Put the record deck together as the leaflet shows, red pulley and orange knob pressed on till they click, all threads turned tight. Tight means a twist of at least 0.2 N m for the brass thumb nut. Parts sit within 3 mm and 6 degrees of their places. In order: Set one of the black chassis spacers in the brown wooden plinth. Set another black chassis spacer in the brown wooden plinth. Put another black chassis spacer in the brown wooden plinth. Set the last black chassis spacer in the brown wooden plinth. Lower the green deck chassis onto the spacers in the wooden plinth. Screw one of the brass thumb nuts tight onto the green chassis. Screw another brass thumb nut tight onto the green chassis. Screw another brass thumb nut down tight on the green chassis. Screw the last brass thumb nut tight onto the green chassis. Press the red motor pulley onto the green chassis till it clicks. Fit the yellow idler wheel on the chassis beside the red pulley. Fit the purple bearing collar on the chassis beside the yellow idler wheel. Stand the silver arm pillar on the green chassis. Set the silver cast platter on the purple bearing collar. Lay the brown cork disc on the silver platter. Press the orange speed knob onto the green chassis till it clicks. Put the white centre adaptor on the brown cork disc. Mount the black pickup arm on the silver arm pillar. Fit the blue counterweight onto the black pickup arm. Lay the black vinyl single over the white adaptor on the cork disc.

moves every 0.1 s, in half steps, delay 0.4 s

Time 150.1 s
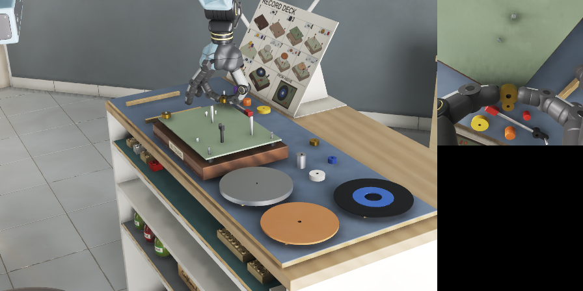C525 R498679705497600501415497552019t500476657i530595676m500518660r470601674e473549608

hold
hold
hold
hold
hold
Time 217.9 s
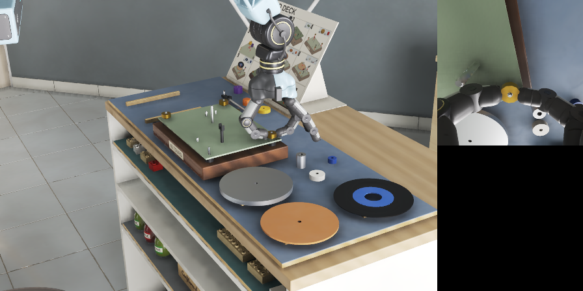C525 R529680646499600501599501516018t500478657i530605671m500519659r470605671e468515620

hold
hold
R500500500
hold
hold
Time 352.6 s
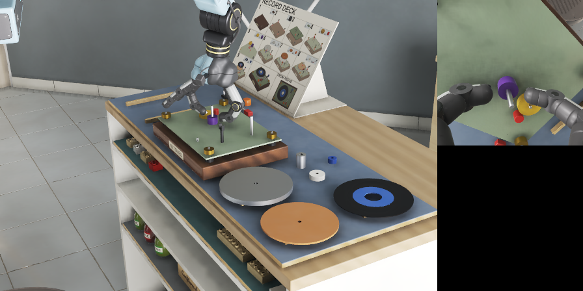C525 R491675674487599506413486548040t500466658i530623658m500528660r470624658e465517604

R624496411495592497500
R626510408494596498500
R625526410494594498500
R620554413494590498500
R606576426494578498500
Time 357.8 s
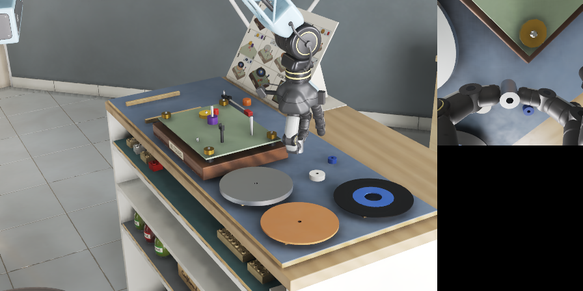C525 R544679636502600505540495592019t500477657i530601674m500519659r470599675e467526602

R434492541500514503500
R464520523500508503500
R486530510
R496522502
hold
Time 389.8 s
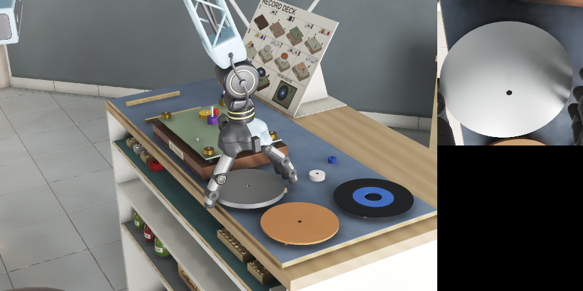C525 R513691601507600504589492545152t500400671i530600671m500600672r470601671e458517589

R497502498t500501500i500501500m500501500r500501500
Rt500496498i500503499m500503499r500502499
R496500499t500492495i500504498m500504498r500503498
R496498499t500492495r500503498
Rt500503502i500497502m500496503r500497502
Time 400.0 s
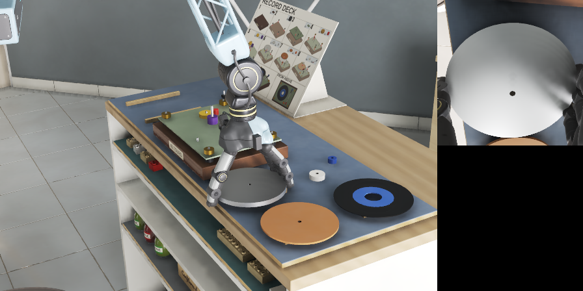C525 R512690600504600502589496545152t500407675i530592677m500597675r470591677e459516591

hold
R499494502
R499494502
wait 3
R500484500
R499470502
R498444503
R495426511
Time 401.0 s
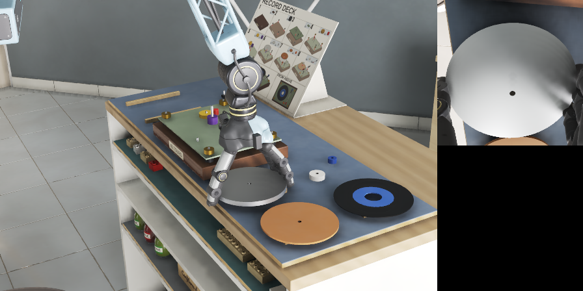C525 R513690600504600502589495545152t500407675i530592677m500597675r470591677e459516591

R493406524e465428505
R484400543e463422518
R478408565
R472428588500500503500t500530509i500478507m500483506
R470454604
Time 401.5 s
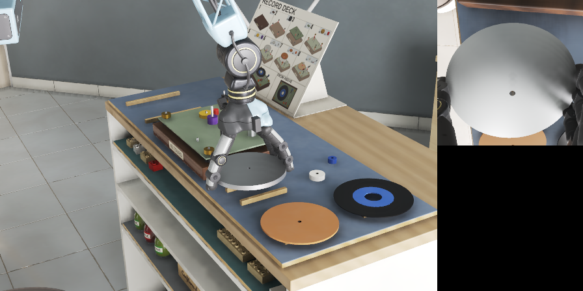C525 R512680601504600502589495545152t500407675i530592677m500597675r470591677e455508591

R467474612
R466488613502500501500
R466494613
R466498613500500503500
R466498613
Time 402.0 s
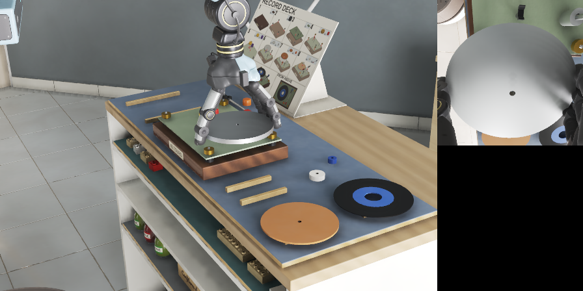C525 R506660622504600502589496545152t500407675i530592677m500596675r470591677e449489603

R467496612
R467494606502500501500
R471498592
R476504576
R482516556502498501500e511514540
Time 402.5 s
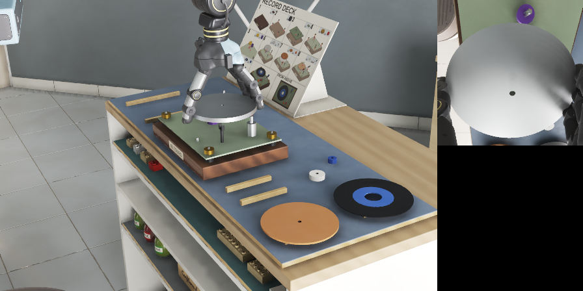C525 R498660649502600502589497545152t500407675i530592677m500596675r470591677e452485627

R489526536e516522526
R496526517e516522519
R498518503e510516510
R498506499e504508501
Re500502497
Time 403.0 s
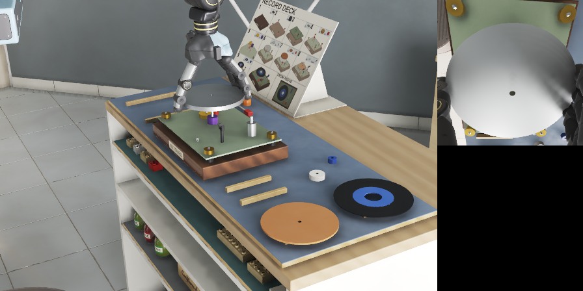C525 R491663673501600503589497545152t500407675i530592677m500596675r470591677e453484645

R500494500
hold
hold
R500498500t500529509i500477507m500485506r500482506
R500500500498502499500
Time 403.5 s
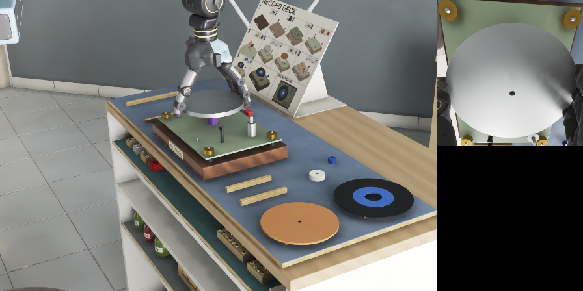C525 R490667674501600503589497545152t500407675i530592677m500596675r470591677e456488648

R500502500
R500502500
hold
R498502499
hold
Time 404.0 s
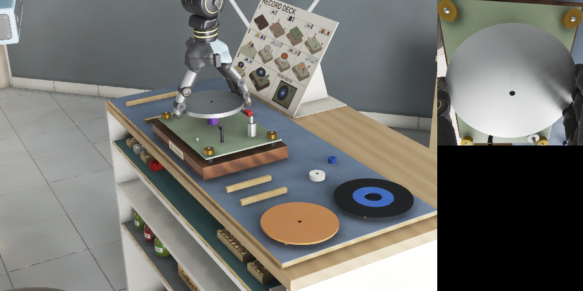C525 R490667674502600503589497545152t500407675i530591677m500596675r470590678e456488649

R500500500
R498500499
R498502499
R499504502
R500506500
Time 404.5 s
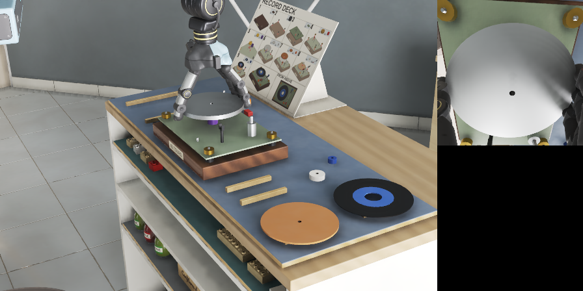C525 R490669674502600503589497545152t500407675i530591677m500596675r470590678e456489650

R500506500
R500506500
R500506500
R500508500
R500508500
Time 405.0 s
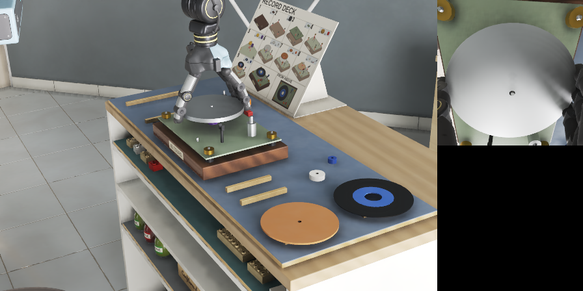C525 R490671674502600503589497545152t500407675i530591677m500596675r470590678e457491651

R500508500
R498506499
R498506499
hold
hold
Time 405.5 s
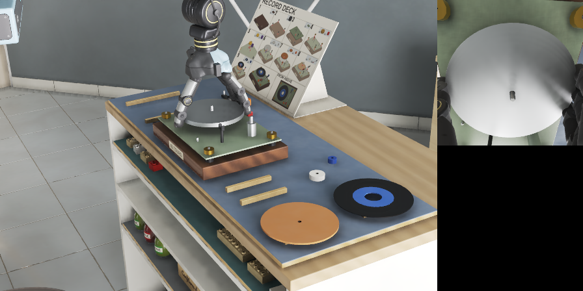C525 R491674674502600503589497545152t500407675i530591677m500596675r470590678e459493652

R500496500
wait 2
Ri500476507m500486505
R500500500t500517506i500486505m500492504r500489504
R500502500t500503501i500498501m500499501r500498501
Rt500499500i500501500m500501500r500501500
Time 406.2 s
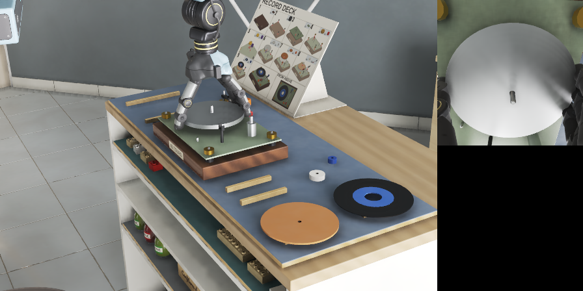C525 R490675674502600503589497545152t500407675i530591677m500596675r470590678e459494653

R498502499m500500499
Rt500501500i500501500m500500499r500501500
Rt500501500m500501499
Rt500497498i500503498m500504497r500503498
Rt500492495i500508494m500508494r500509494
Rt500490494i500510492r500511492
Rt500494496i500506495m500504497r500507495
Ri500502498m500500501r500502498
Ri500500501m500498502r500500501
Rm500497502
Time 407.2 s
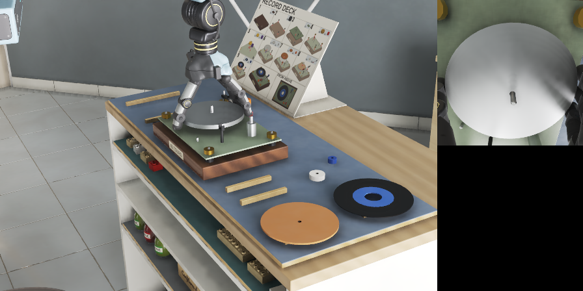C525 R490675674502600503589497545152t500402673i530596676m500600672r470595676e460495653

hold
Rr500499500
Rm500499501
R500494500
R500478500
R501458496
R505438486500496500500
R513434468500492500500
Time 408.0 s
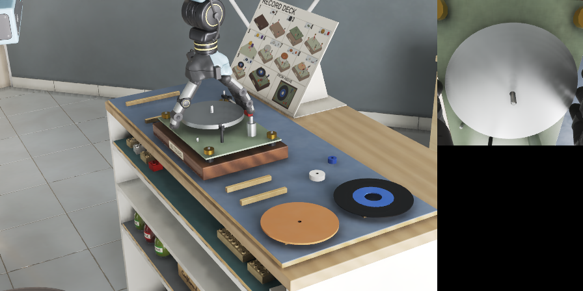C525 R490676674502600503589497545152t500395668i530603671m500603670r470602671e460495653

R523452440499488502500
R535476412499484502500t500501501i500499501m500499501r500499501
R549492390500480500500t500502501i500496502m500498501e500506407
R552498378500476500500t500500501i500499500m500499500e500514407
R551500372500474500500t500500501e498520396
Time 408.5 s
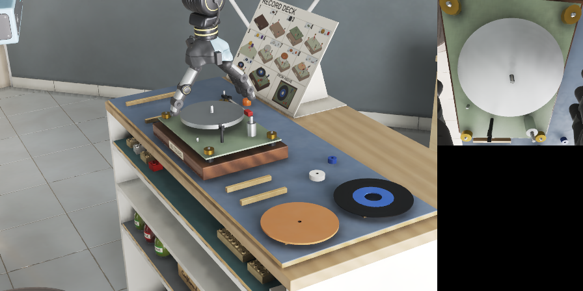C525 R492664671502600503588497547152t500395668i530603671m500602671r470602671e454486646

R554500372500474500500
R555500370500474500500t500501500
R555500367500474500500
R555500367498474499500
R556500366500474497500
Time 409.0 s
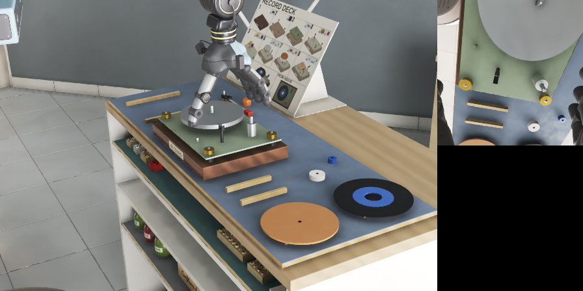C525 R503661643501600502577497563152t500395669i530601672m500601671r470602672e453487621

R558500367500474497500
R556502366498474499500
R558508367498474499500
R555522370498474499500
R552546378498476499500
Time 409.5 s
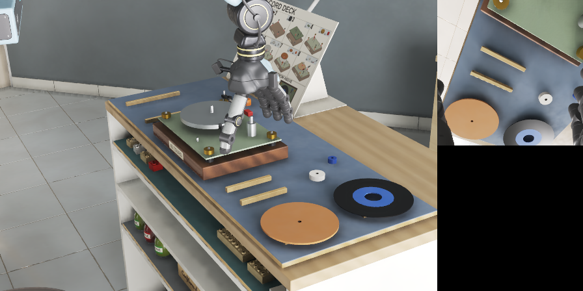C525 R518661608501600503560497580152t500396669i530602671m500601671r470601672e450497592

R546566393500478497500e506606443
R535580422500484497500e509602460
R523578447498490499500e512590476
R513560478e512560494
R505538496e509530501
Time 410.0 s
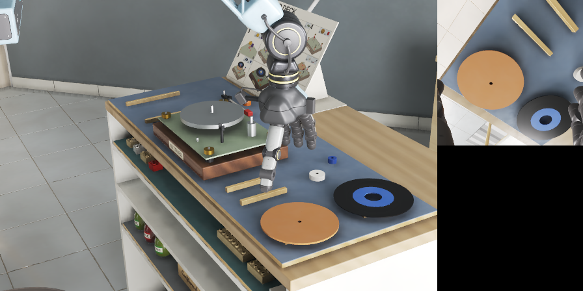C525 R532665574500600503539497592152t500396669i530602671m500601671r470601672e447516572

R500516503e507506507
hold
hold
R500500503
hold
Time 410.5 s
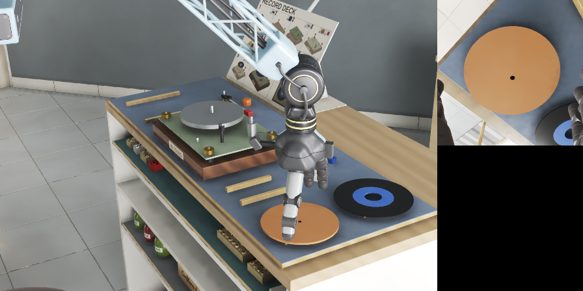C525 R538682561500600503531497595152t500396669i530602671m500601671r470601672e450536565

hold
R500504500
R498512499501500498500
R498522499
R500532500
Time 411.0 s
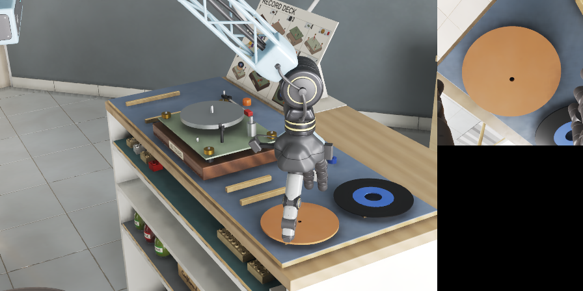C525 R538683561500600503532497595152t500396669i530602671m500601671r470601672e450536566

R502534501
R500528500
R500514497500500500500
hold
hold
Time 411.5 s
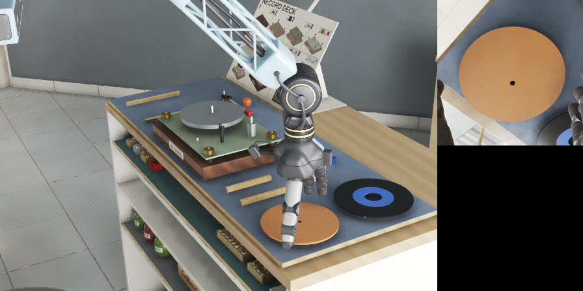C525 R538687561501600503532496595152t500396669i530602671m500601671r470601672e450539566

Rm500502499r500499500
Rt500503503i500497503m500498502r500496503
Rt500507505i500493505m500495504r500493505
Rt500510506i500490506m500491506r500490506
Rt500512505i500489505m500489506r500488504
Rt500508503i500491503m500488504r500493502
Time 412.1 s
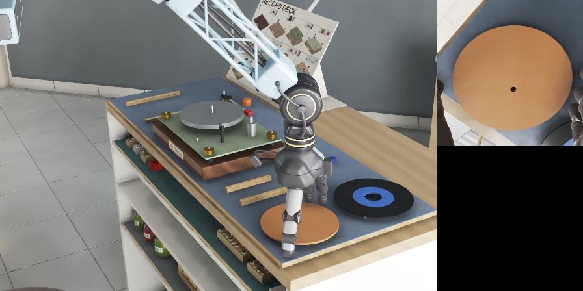C525 R538691561501600504531496595152t500396669i530602671m500601671r470601672e451543566

Rt500506502i500495501m500494502r500496501
Rt500495498i500496500m500501500r500496500
Rt500497498i500500501m500497501r500499500
Rt500499499m500495502
Rt500504502i500498500m500493501r500498500
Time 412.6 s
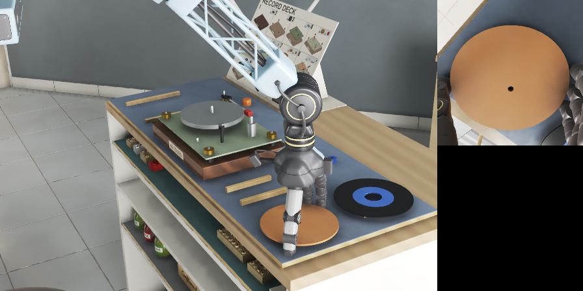C525 R538690561501600503532497595152t500406675i530589678m500592677r470588678e451542566

Rt500505503i500495500m500493501r500496501
hold
Rr500498500
hold
hold
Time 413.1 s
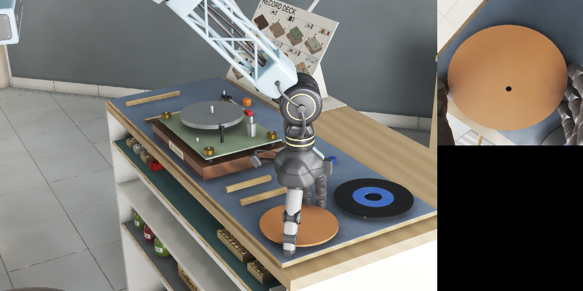C525 R538691561501600503531497595152t500404673i530587679m500589678r470586678e451543566

R499488502
R499470502
R497440508
R493416517
R484398540
R473396562e477396515
R464410589
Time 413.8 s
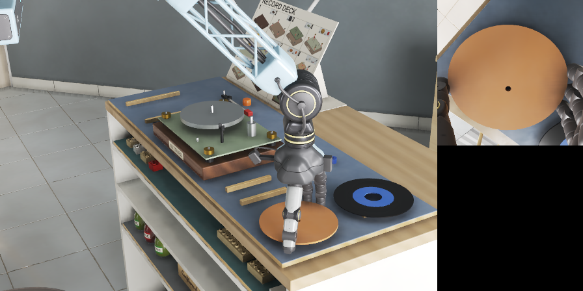C525 R538688561501600503531497595152t500404674i530584679m500588677r470583678e451540566

R454430610
R451458622
R448480625t500505502i500499500m500495501
R448496625
R452500620i500501499m500501500r500502500e511462557
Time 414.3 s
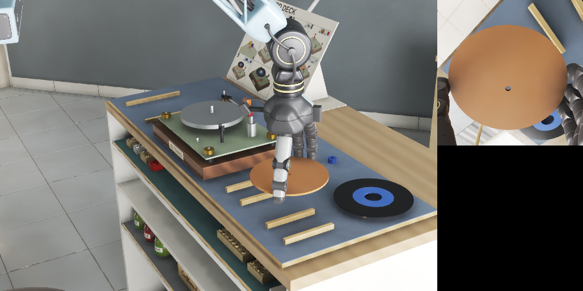C525 R532664574502600503532497595152t500404674i530584679m500588677r470583678e446515570

R468500580t500504500e507482532
Rr500501500e503496510
Rt500501500
Rt500501501i500498501m500498501r500498501
Rt500501499i500500501m500499500r500499500
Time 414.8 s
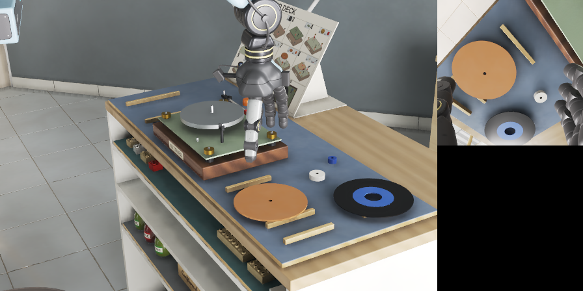C525 R520658605501600503531497595150t500409676i530583679m500583678r470583678e447498586

Rt500502500i500499500
R500490497500502500500t500499499i500502499m500503499r500503499
R501478496500504500500t500490496i500510496m500511496r500511496
R503480485500514500500t500483493i500518493m500517493r500517493
R505496469500528500500t500484493i500516494m500515494r500516494
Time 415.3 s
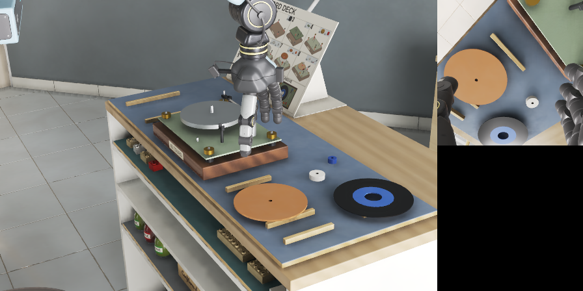C525 R518658609501600503531497595147t500413677i530583678m500583679r470583679e447498587

R511528446500548500500i500510496m500509496
R516556428501564498500m500504498r500504498
R518574422503572500500
R517580424501570498500
R516582440500554497500
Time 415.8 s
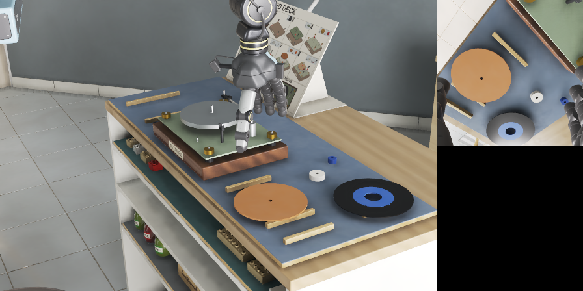C525 R518655606501600503541497591152t500400671i530599673m500598673r470599673e446496587

R511578461500538497500
R505562479500520497500
R500542490498508499500
R500520497
hold
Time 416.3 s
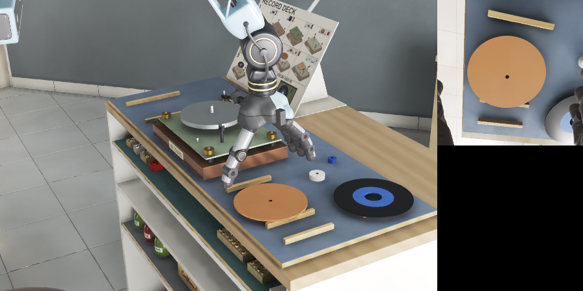C525 R523674588503600503584496554152t500395669i530602671m500602671r470603671e453509584

hold
R499510502
R498522503
R498528503
R500526500
